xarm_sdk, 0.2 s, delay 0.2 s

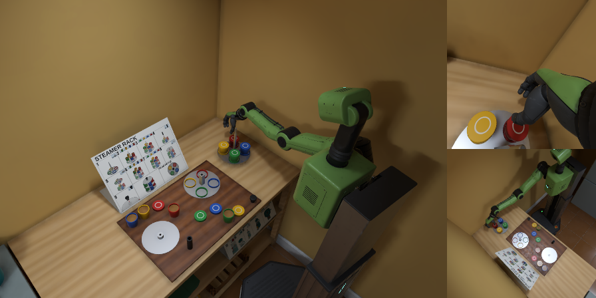R 772 -128 125, 3 17 -99, 98 -19 0, 46, tips 15 16 124, 24 77 125, 6 77 125, -10 40 66. Base. Camera -299 725 1259, 58 -44 -69, -58 -82 4
arm.set_servo_cartesian([771.8, -127.9, 124.6, -180.0, -9.9, 79.3])
arm.set_gripper_position(410)
arm.move_thumb(14.9, 15.8, 124.2)
arm.move_index(23.8, 77.2, 125.5)
arm.move_middle(6.4, 77.0, 125.1)
arm.move_ring(-10.0, 40.2, 66.0)
base.move(0.0, 0.0, 0.0)

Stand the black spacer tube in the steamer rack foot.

arm.set_servo_cartesian([772.0, -83.4, 141.6, -180.0, -15.0, 77.7])
arm.set_gripper_position(327)
arm.move_thumb(15.5, 24.1, 123.3)
arm.move_index(23.3, 71.5, 125.0)
arm.move_middle(6.4, 72.2, 125.1)
arm.move_ring(-10.0, 40.2, 66.1)
